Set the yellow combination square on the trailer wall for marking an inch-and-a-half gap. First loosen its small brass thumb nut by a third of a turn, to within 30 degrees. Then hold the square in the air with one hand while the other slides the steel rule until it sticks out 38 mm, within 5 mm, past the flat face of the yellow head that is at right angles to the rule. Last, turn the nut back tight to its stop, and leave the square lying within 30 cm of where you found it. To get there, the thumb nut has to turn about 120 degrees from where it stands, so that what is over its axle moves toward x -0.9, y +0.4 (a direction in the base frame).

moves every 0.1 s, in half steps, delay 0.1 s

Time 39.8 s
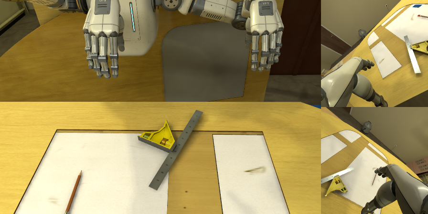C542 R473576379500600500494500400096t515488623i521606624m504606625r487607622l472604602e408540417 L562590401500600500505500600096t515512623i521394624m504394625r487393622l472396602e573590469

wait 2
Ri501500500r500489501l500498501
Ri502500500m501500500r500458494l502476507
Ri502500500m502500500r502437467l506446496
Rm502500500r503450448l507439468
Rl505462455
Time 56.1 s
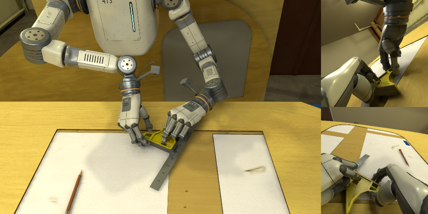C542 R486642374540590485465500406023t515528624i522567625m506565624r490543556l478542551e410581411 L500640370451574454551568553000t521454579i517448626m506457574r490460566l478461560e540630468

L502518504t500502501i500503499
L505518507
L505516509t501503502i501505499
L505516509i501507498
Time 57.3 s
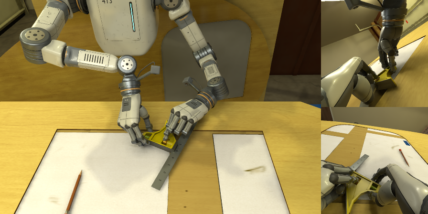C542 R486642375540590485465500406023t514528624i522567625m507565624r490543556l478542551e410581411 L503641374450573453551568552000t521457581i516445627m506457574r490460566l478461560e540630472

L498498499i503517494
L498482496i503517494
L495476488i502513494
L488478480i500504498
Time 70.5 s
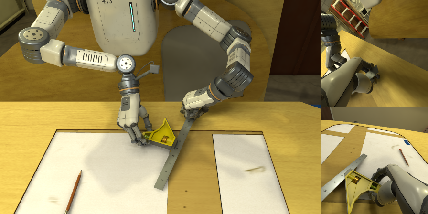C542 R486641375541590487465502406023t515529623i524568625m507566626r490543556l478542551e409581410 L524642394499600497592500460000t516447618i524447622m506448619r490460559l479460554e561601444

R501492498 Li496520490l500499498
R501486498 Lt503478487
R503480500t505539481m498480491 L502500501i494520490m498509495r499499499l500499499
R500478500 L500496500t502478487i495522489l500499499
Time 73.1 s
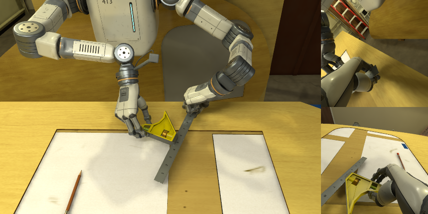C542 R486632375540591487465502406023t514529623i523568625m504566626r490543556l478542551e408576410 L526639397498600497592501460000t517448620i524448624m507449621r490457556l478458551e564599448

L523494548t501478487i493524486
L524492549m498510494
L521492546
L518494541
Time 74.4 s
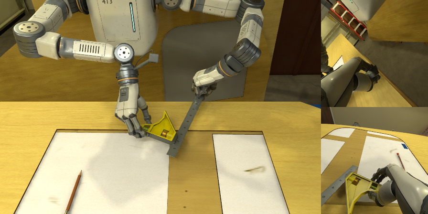C542 R486632374540590486465502406023t514529623i523568624m504566626r490543556l478542551e408576410 L534636413498600497592500460000t517449620i525448624m507450621r490457556l478458551e574584463

R499502476 L500502482502500494500
R497506469500500497500 L499504476502502494500
R499514470501500496500 L499506473502502494500i492525485
R499520473499502494500 L499510473502502494500
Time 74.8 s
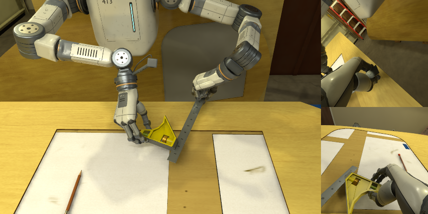C542 R486634368543589487465503406023t514529623i523568624m504566626r490543556l478542551e408577410 L534637408501600498592498460000t517449620i525448624m507450621r490457555l478458551e571591458

R500526479499502494500 L499514476501502493500
R499526489499502494500t506539482m501478489 L501516483
R499522494 L501516490501500496500
R498516499500502497500 L501514496501500496500
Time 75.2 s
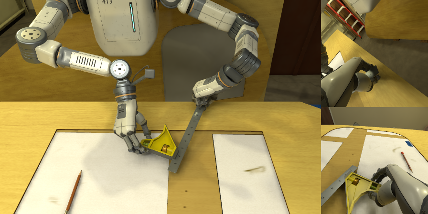C542 R485640365546588487464504407023t515528623i523567624m507565626r490543556l478542551e408581411 L534640404504600498591496460000t517449620i525449624m507450621r490457555l478458551e568595454

R500510500497500497500 L501510498t499488494i496513494m499505497
R502504501493500502500 Lt500499500i500500501m500501500
R500500503492500504500 L499500502t500502500i500498500m500498500
R502500504491500505500 Lt500504500i499496500m501495500
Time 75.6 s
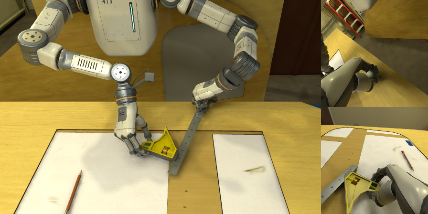C542 R486641365545588484464501407023t516528624i524567624m508565626r490543556l478542551e408582411 L534641403505600498591495460000t517450621i526447625m507449621r490457555l478458551e568596454

R500500503491500505500 Lt499515502i500491500m501488502r500501502l500501501
R500502503491500505500 Lt498533504i499479500m502481503r500504504l501503503
R500502503489500504500 Lt497541504i497474500m500480504r500501505l500501504
R502500504490500502500 Lt498533500i497475500m499487502r500501504l500501503
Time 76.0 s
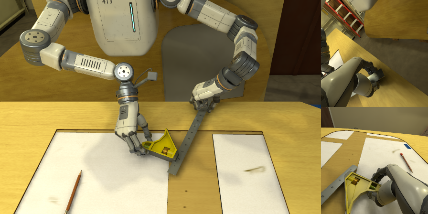C542 R486642366543588478464494407023t515528624i524566624m508564625r490543556l478542551e410583411 L534641403505600498591495459032t516478624i525430624m508431624r490460559l478460554e568596454

R500500503492500504500 Lt499510500i496482499m499493501r500499505l501501505
R502502501492500504500t505541480i497478491m497480490 Lt500495501i497490500m498495502
R502504501492502504500 Lt500490501i498496500m498495501l501500504
R500508500 Li501507502m499495502r500500502
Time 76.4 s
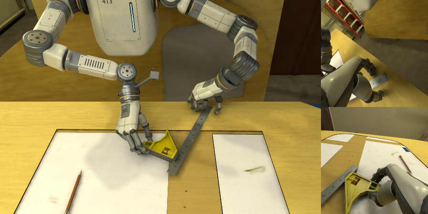C542 R486642366540587473464487407023t516528624i523567624m506564625r490543556l478542551e411583411 L534641404505600498591495459051t515485624i521412624m506426624r490459564l479461559e568596454

R500512500 Li503511502
R500514500500500500500 Li502512501r500501501
R500516500 Li501510500m500497501r500501501
Li501507500
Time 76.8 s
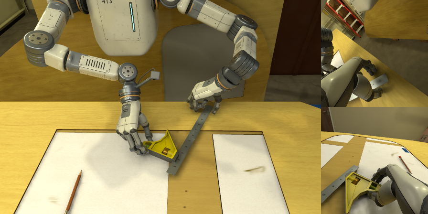C542 R486642366541587472465487407023t516528624i523567624m506564625r490543556l478542551e411584411 L534641404505600498591495459043t515482624i523425625m506424625r490460566l479461560e568596454

Li501502500
Li500498500
hold
Rt504540481 L501498498m501498501
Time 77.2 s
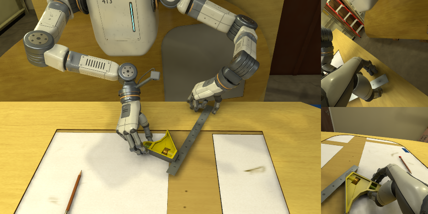C542 R486642366541587472465487407023t516528624i523567624m506564625r490543556l478542551e411584411 L534641404505600498591495459042t515482624i524425625m506424625r490460566l479461560e568596454

L500486497
L498470493499494502500
R500514500 L495460488497480510500m500501499
L490460484497470516500m500502499
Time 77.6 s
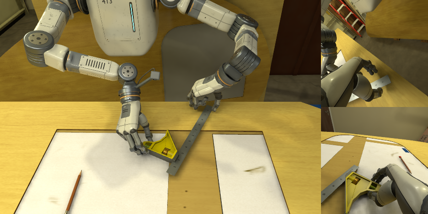C542 R486642366541587472465487407023t516528624i523567624m506564625r490543556l478542551e411584411 L533635402502600497594497466043t515482624i524425625m507422626r490460566l479461560e569594454

L484462479496468517500
R500512500 L479466472496466517500
L477472468495466519500
L476478467495468519500
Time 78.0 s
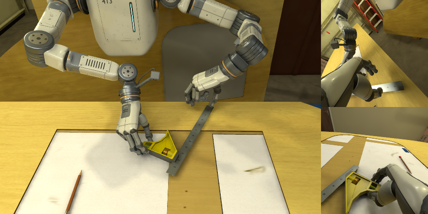C542 R486642366541587472465487407023t516528624i523567624m506564625r490543556l478542551e411584411 L528628397490599493599509490042t515482624i524425625m507424625r490460566l479461560e570592457

L473482467496468517500
L471486466496468517500e501502508
Rt503540481 L473488464495468519500
L471492463495466519500
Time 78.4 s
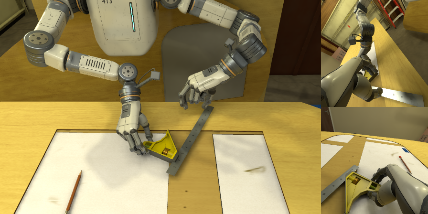C542 R486642366541587472465487407023t516528624i523567624m506564625r490543556l478542551e411584411 L522624389480597486597522513042t515482624i524425625m507424625r490460566l479461560e570593459

L470494464495466519500
L470496464495468519500
L471498463496468517500
L471502463496466517500
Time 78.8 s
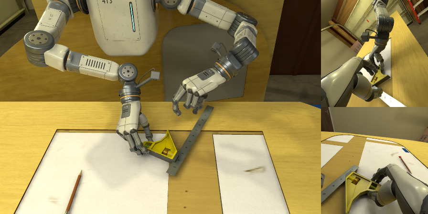C542 R486642366541587472464487407023t516528624i523567624m506564625r490543556l478542551e411584411 L515623381471593476586536536042t515482624i524425625m507424625r490460566l479461560e569597460

L470506464496468517500
L470508464495468519500
L470510464493468518500
L472514468494466516500
